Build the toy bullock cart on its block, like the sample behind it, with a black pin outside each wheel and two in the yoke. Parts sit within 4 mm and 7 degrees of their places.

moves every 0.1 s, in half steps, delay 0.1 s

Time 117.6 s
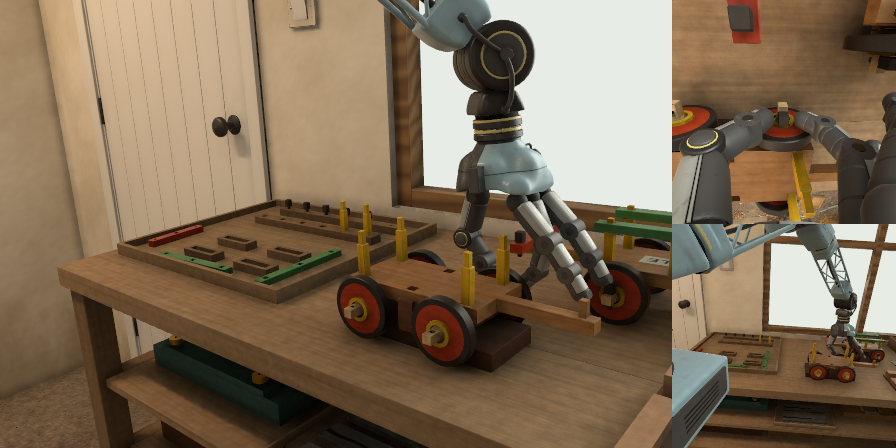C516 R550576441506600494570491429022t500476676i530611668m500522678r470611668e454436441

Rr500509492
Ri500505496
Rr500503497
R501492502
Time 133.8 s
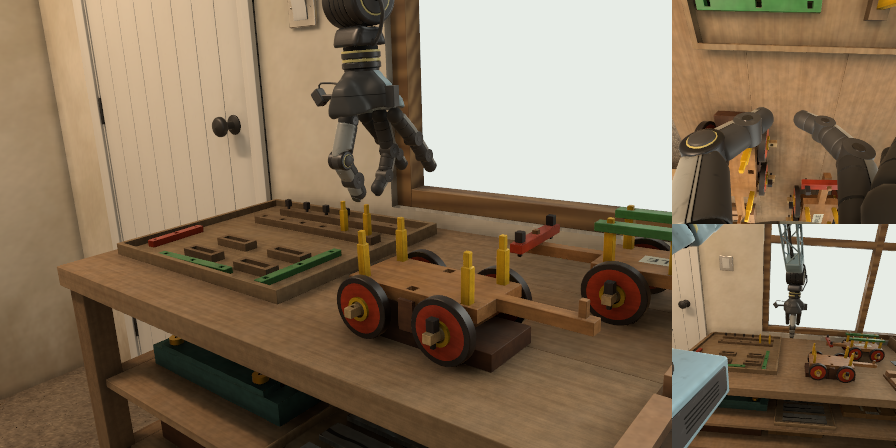C516 R508554493500600499566501575022t500476675i530624657m500521678r470625657e434408445

R492512593504436503500
R491514594504436503500
R491516594505434502500
R490514597505434502500
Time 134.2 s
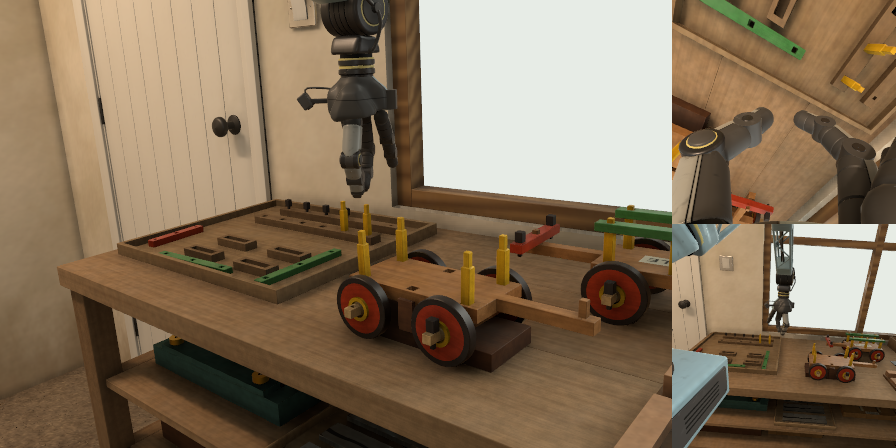C516 R506556512498600501524500597022t500476675i530624657m500521678r470625657e439415450

R491516599505434502500
R491520603507434501500
R491522603506434499500
R491524608506434499500
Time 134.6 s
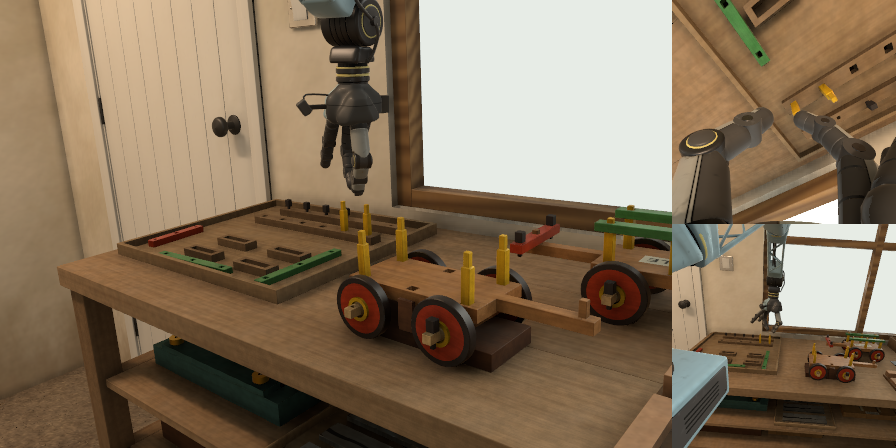C516 R504560534496600503475496597022t500476675i530624657m500521678r470625657e444426456

R490526613506434499500
R490532613506440499500
R490534609506450499500
R490536597504466500500
